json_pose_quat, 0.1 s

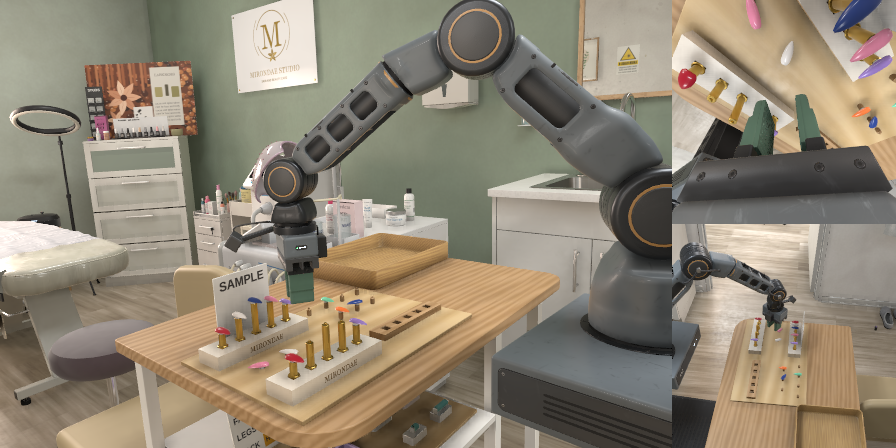R 510 225 121, 0 0 -100, 87 -50 0, 27. Base. Camera -126 741 391, 71 -68 -19, -70 -71 -5
{"arm": {"position": [0.510, 0.225, 0.121], "rotation": [0.001, 0.866, 0.499, -0.002], "gripper": 0.027}, "base": [0.000, 0.000, 0.000]}

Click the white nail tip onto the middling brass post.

{"arm": {"position": [0.522, 0.234, 0.103], "rotation": [0.001, 0.940, 0.341, -0.003]}}
